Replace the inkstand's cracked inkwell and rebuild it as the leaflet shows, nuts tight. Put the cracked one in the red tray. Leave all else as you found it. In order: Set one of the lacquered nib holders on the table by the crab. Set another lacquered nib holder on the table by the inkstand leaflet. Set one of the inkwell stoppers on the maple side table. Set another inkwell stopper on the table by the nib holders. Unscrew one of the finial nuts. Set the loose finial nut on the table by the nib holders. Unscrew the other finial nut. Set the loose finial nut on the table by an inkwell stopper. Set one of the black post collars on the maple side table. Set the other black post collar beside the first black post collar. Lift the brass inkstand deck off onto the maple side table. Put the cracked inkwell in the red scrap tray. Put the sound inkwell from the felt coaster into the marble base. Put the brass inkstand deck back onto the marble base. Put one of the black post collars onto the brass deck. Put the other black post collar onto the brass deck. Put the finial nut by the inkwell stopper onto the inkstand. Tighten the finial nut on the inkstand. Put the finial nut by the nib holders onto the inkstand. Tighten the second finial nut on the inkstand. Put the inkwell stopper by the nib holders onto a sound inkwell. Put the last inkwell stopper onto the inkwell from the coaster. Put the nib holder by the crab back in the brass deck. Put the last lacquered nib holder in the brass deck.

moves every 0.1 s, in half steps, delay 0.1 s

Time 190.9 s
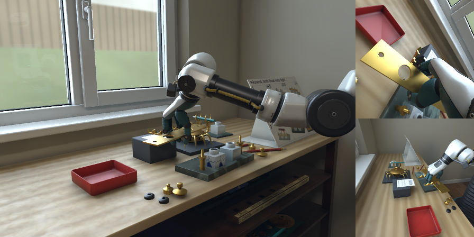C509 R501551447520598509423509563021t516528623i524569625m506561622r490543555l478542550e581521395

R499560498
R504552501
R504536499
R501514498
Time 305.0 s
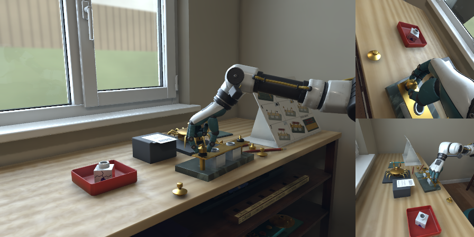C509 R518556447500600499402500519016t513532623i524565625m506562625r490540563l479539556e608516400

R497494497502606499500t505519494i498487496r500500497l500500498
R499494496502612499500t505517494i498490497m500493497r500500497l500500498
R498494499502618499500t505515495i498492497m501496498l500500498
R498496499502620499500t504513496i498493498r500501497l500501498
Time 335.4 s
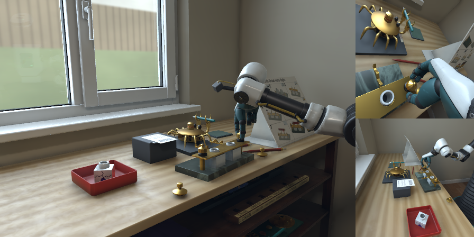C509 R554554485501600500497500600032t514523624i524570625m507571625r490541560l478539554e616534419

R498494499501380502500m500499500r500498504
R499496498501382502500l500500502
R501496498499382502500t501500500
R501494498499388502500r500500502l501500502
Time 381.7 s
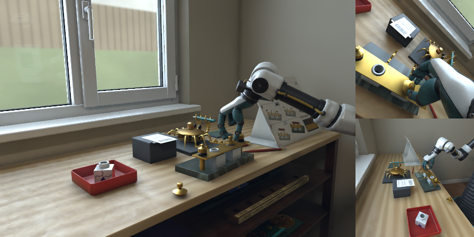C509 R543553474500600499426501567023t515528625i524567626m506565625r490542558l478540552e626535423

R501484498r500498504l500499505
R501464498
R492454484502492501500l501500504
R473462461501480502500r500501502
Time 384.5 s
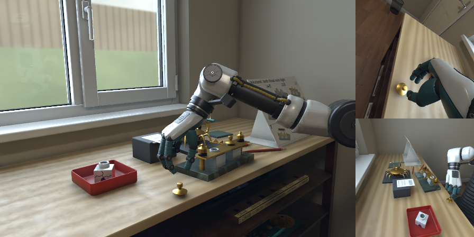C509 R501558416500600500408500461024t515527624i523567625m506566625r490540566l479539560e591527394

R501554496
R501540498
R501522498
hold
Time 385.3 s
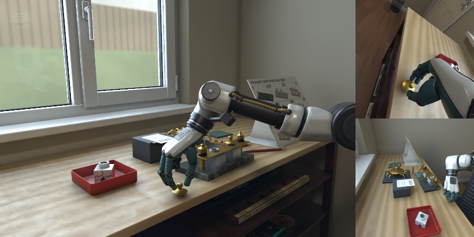C509 R501569416500600500408500461019t515530625i523565625m506564625r490540566l479539560e593528393

Rt500505500i500496500m500495500
Rt500504500i500496500m500495500
Rt500505500i500496500m500495500
Rt500500499i500501500m500495500
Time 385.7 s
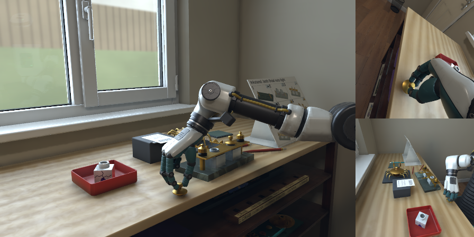C509 R501569416500600500408500461009t515535625i524560625m506557625r490540566l479539560e593528393

Ri500501500m500495500
Rt500506498i500497499m500499499r500500499l500500499
Rt501512497i499495499m500499498r500500497l500500497
R502492499t500510498
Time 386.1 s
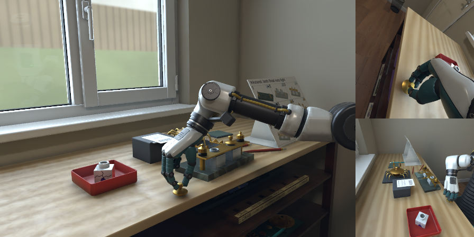C509 R501569416500600500408500461007t515535624i524560625m506555625r490540566l479539559e593528393

R505476505500504500500t501508498i499494498m500498498r500500497l501500497
R512454513500508500500m500498499r500500497
R522432529500516500500r500500497l501501498
R531420546500522500500r500500497l500500498
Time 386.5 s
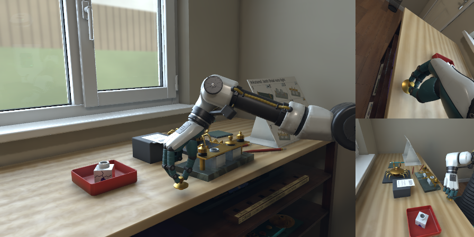C509 R502563418500600500407500465005t514538624i524561626m506554624r490540562l479539556e593528394

R538416558500528500500t502507498r500500497l500500498
R541418562500530500500t502508498i498493498m500498500l500500498
R543420563500530500500t503509497i498492498m500498499r500501498l500501498
R543424563500528500500t503510497m500498499
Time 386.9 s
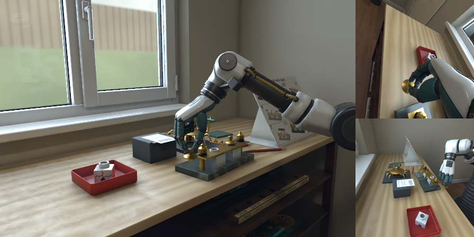C509 R510547430500600500401499483004t514538624i524561626m506553624r491540558l479540553e596530399

R544428567499528498500i499491497m500498499l500501499
R545434571501528498500r499501499l500501499
R549450576502528499500
R551474576500528500500
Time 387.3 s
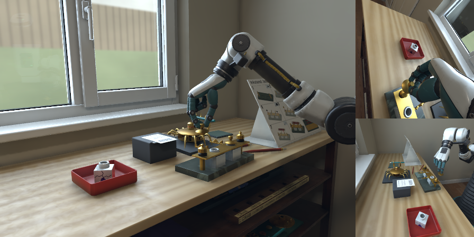C509 R519534444500600500400500503003t515538624i524561626m506552623r490541557l478541552e599528410

R546516566500528500500i498491497r500502499
R536550551500528500500
R522574527499526498500
R509570512500522500500
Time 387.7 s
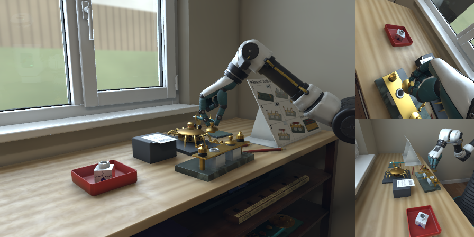C509 R527539457500600499402500522003t515538624i524561626m506552623r490543556l478542551e609530419

R502544501502512499500
R502516499
R501498498
hold
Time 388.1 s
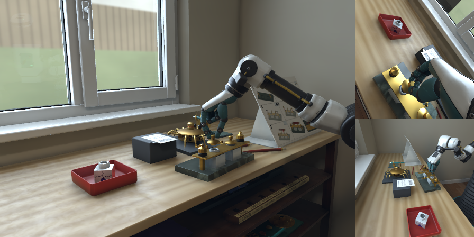C509 R527548458500600500404500529003t515538624i524561626m506552623r490543556l478542551e612533417

hold
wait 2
R501494496t504510497i498490497
hold
hold
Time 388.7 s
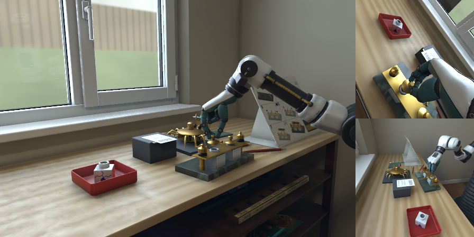C509 R528548458501600500404501529003t515538624i524561626m506552623r490543556l478542551e613534416

hold
R502500499
R504506501
R504512501
R502516499
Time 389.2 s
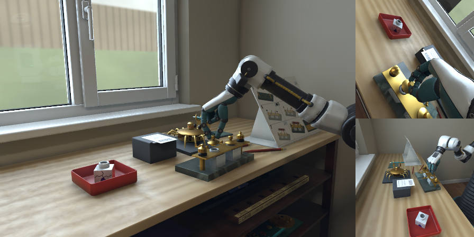C509 R528548458500600500404500529003t515538624i525561626m506551623r490543556l478542551e613534416

R501518498
R501518496
R501510498
hold
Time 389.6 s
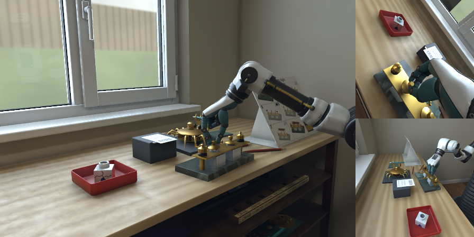C509 R528552458501600500404501529003t515538624i525561626m506551623r490543556l478542551e614535416

hold
Rt502505499i499495498
Rt500501500i499500500
Rt500498500i500502500m500502500
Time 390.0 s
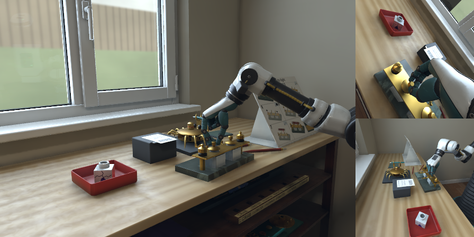C509 R528553458500600500404500529003t515537624i524561626m506551623r490543556l478542551e614535416

Rt500496499i500504500m500505500
R501498496t500491500i500509500m500513501r500499502l500499502
Rt501491500i500506500m500513502r500497503l500499504
Rt500495500i500501499r500498506l500499503
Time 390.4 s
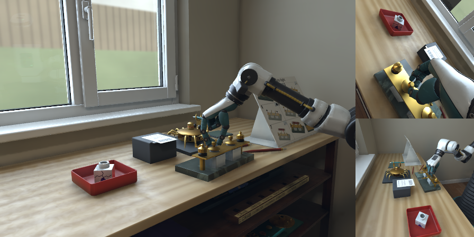C509 R528553458501600500404501529014t515532624i524566626m506557623r490543557l478541552e615535416

Rr500499504l501499505
R502486499i499498500
R500470500r500500502l501499503
R499464498r500500502l500500502
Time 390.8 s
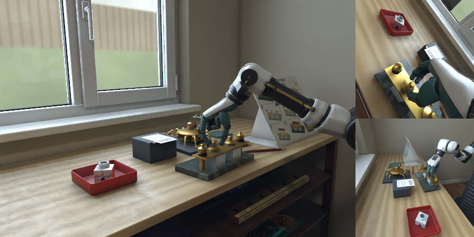C509 R528553458501600500404501529024t515527624i524567625m506566625r490540562l479540557e615535416

Rr500500502
Rr500500502l500500501
R501496498r500500502
hold
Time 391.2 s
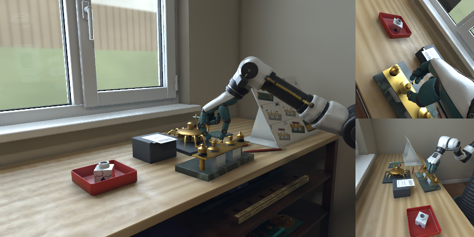C509 R528549458500600500404500529024t515527624i523566625m506566625r490540565l479539560e613534416

hold
Rt500496501i500506501m500497498
Rt500484503i498519503m499484486
Rt500471501i495531500m499479470
Rt500468498i493530497m500482461
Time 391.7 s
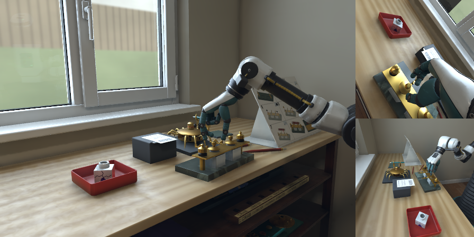C509 R528549458500600500404500529036t515517626i522580628m505554615r490540566l479539560e613534416

Rt501477496i494519495m501493470
Ri497508497m501500482
Rm501501492
Rm500501496
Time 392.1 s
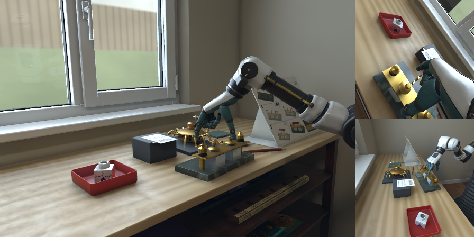C509 R528549458500600500404500529070t515489623i516605624m506543577r490540566l479539560e613534416

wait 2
Rt499504501i499497501
Rt499516501i499482498
Rt500517497i500482496
Rt500514493i500485489
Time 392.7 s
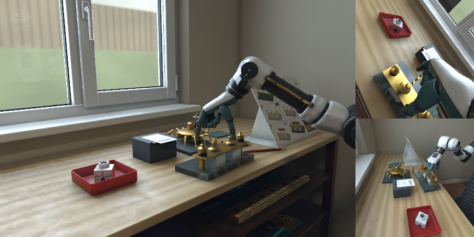C509 R528549458501600500404500529061t515494624i515598624m506544574r490540566l479539560e613534416

Rt501512486i501488485
Rt501509486i501489489
Rt501512490i501490495
Rt500504497i500500499
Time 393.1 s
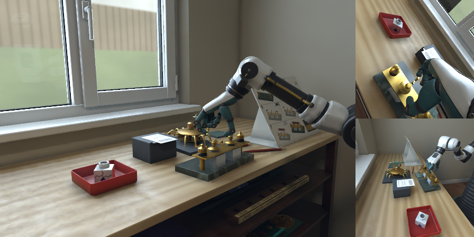C509 R528549458500600500404500529031t516514611i516576609m506544574r490540566l479539560e613534416

Rt500501499i500500499
Rt500503500i500497500
Rt501504499
Rt501504499
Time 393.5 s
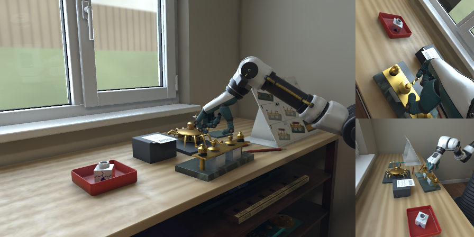C509 R528549458500600500404500529024t516519607i517573607m506544574r490540566l479539560e613534416

Rt500501500i500499500
Rt500500499i501498499m500500499l500500499
Rt500499500i500499500m500499500l501500500
R507490511500506500500t500502499i500497499m500500499r500500499l500500499
R516480531500514500500t500504500i500496500m500500501r499500500l500500501
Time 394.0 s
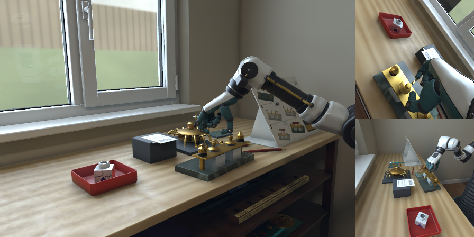C509 R528549458500600500404500529019t517522606i517569607m506543574r490540566l479539559e613534416

R528480559501522502500t500504500r500500501
R538488581501526502500t500504501m500500501r500500501
R545498594500530500500t501503500
R546500598500530500500t500500499i500498499m500500499r500500499l500500499
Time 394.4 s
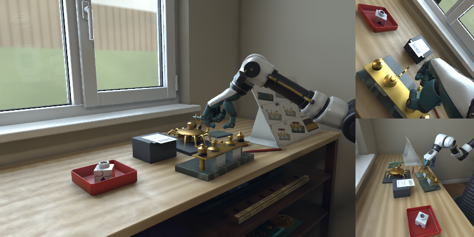C509 R535547474500600500411500546012t517528606i517565607m506543574r490540566l478539560e619531427

R546504596500532500500t500499500i500499500m500501500
R546504596502532499500t500500499i500499500m500501500
R543508594502532499500t500503499i500497499m500500498r500500499l501500499
R546510596502530499500t500500501i500499500m500499500r500500501l501500500
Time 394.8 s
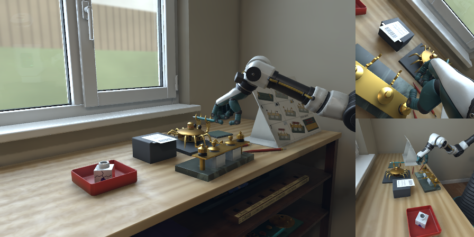C509 R542548490500600499421501562012t517528606i518565607m506544574r490540566l478539559e624527434

R546514596500530500500t500500501i500501500m500500501r500500501
R545520594500532500500t500500501l500500501
R539536585502532501500
R533554572502530499500
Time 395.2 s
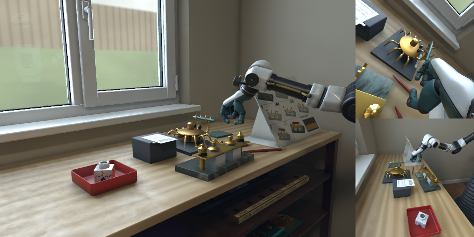C509 R551552510500600499436501577011t517529606i518565607m506544574r490540566l479539559e627522441

R525568547502528499500
R512572522502526499500
R505554503502518499500
R499524496
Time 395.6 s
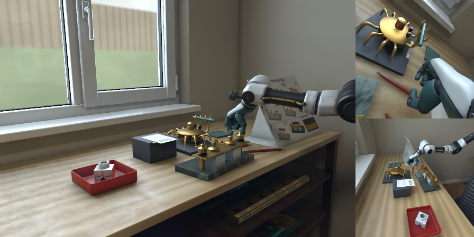C509 R555566519500600499452501588011t517529606i518565607m506544574r490540566l479539560e624521440

hold
R501496496
hold
R503504495
R504524493
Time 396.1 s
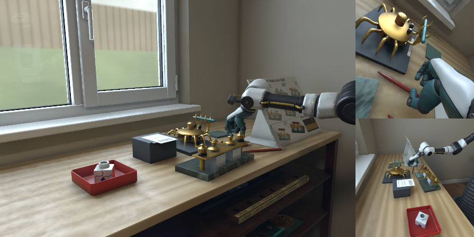C509 R555568519500600499453501588011t517529606i518565607m506544574r490540566l479539560e622522439

R506544490
R504550493
R501540496
R501518498
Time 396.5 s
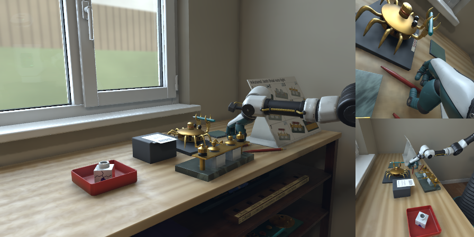C509 R556575518501600499453501588011t517529606i518565607m506544574r490540566l479539560e622524437

hold
Ri500500501
R501498498t500505500i500496501
hold
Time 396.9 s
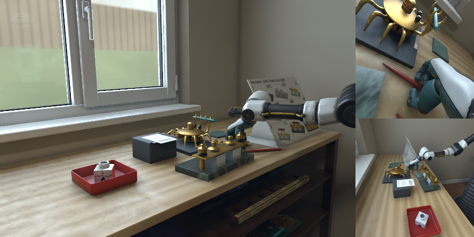C509 R556578518500600500453501588010t517529606i518565607m506544574r490540566l479539560e621524437

Ri500495500
Ri500495500
Rt500501500i500495500
Rt500502500i500496500
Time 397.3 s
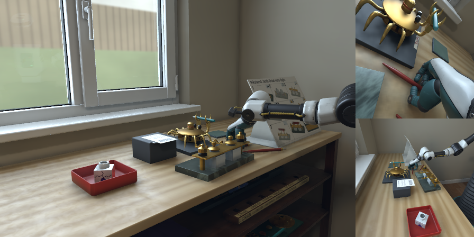C509 R556578518500600500453500588003t517534606i518560607m506544574r490540566l479539560e621524437

Rt500503500i500495500
Rt500499499i500499499
Rt501501498i501497498m500500498r500500498l500500498
Rt501502498m500500497r500500497
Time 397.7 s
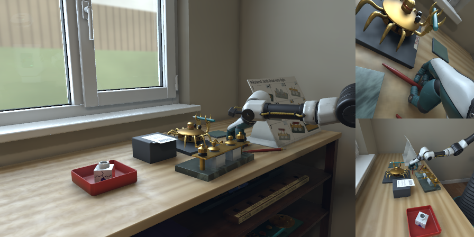C509 R556578518500600500453500588002t517534606i518557607m506544574r490540566l479539560e621524437

R501494496t501504498m500500497r500500497l501500497
R501480496t500503499m500500497r500500497
R501460498t500503499i500497500m500500497r500500497l501501498
R500434500500494500500m500500497r500500497l500500498
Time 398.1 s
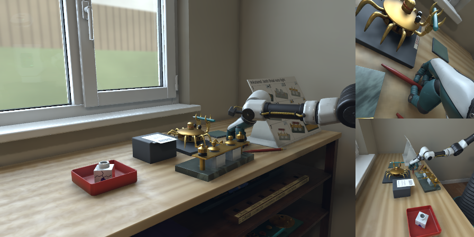C509 R556577518501600499453501588001t517535606i519557607m506544570r490540562l479539556e621524437

R498416494499490498500m500500497r500500497l500500498
R490402484498486499500t501504499i501496498m500500497l500500498
R477404469496484499500
R458420449496482499500m500501498r500501499l500501499
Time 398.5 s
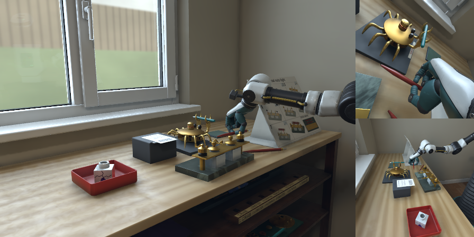C509 R554561516501600499447502585000t518535606i519556608m506544566r490540559l479540554e625522440

R443446432497484497500
R431468419497484497500
R431482417497484497500r499501499l500501499
R431490417495484497500
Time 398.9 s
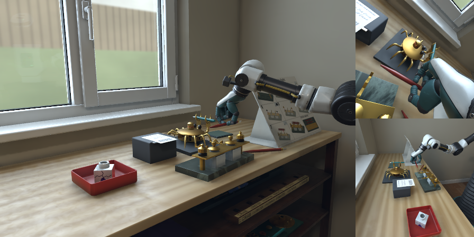C509 R543551503503600497438504578000t518535606i519556608m506545565r490541558l478541553e618522437

R430496415495484497500
R432502414496484499500
R436508420498484499500
R448516435498486499500
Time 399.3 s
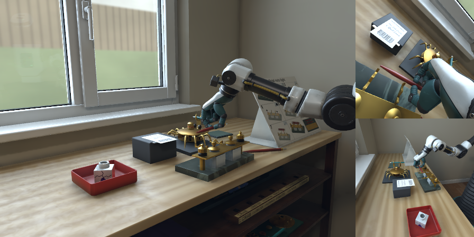C509 R529552486505600494430508571000t518535606i519556608m506545565r490541558l478541552e607524428

R464518456498490499500
R483514475
hold
hold
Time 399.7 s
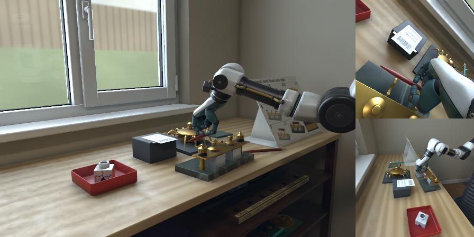C509 R522555479507600494426509567000t518535606i519556608m506545565r490541558l478541552e601524421

hold
hold
R502512499
R502526501
R504532499
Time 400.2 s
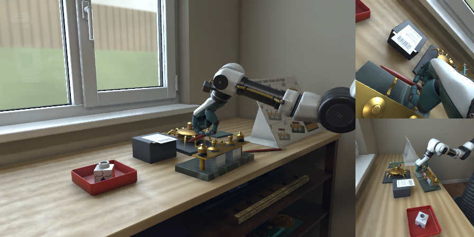C509 R522556479506600494426509567000t518535606i519556608m506545565r490541558l478541552e601524421

R501522498
R501512498
R501502498
hold
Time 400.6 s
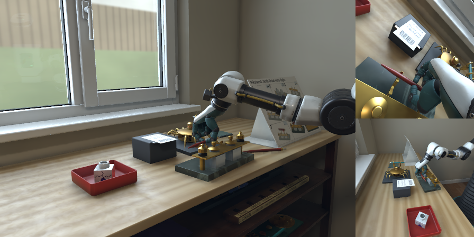C509 R523561479507600493426509567000t518535606i519556608m506545565r490541558l478541552e602525421

hold
hold
Rt500502500i500498499
Rt500501500i500499500
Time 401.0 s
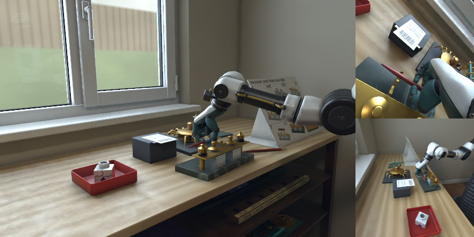C509 R523562479507600493426509567000t518535606i519556608m506545565r490541558l478541552e602525421

Rt500498500i500502500
Rt500496500i500505500
Rt500495502
Rt500497500
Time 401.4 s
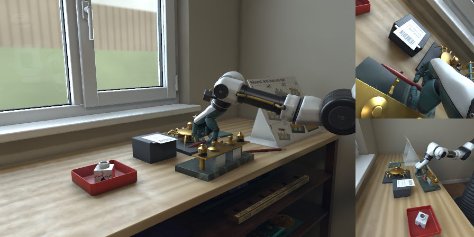C509 R523562479507600493426509567005t518532606i519559608m506545565r490541558l478541552e602525421

Rt500500499i499503500m500499504r500500502l500498502
Rm500499506l500499503
R501484498t500498500i499504500m500499507r500499506l500500503
R501462498m500500505l500500503
